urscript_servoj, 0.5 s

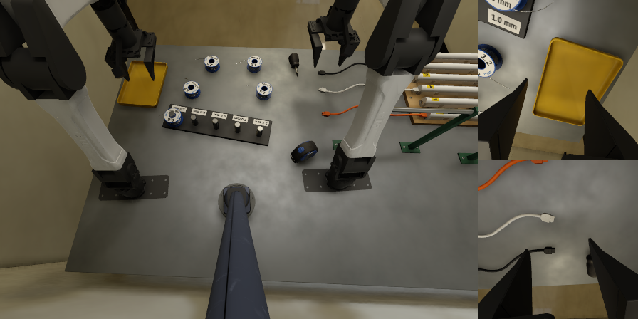R joints 1 27 73 83 90 -2, 397 -296 114, -5 0 -100, -5 100 1, 75. L joints 3 19 87 73 88 0, 377 280 103, 2 -3 -100, 5 100 -3, 75. Camera -104 -2 619, 36 -2 -93, -4 -100 0
servoj([0.0124, 0.4779, 1.2676, 1.4449, 1.5660, -0.0342]) # right
rq_move(0) # right
servoj([0.0452, 0.3235, 1.5150, 1.2806, 1.5402, -0.0002]) # left
rq_move(0) # left

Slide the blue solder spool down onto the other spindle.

servoj([0.2954, 0.0877, 1.8305, 1.1740, 1.5458, 0.1111]) # left
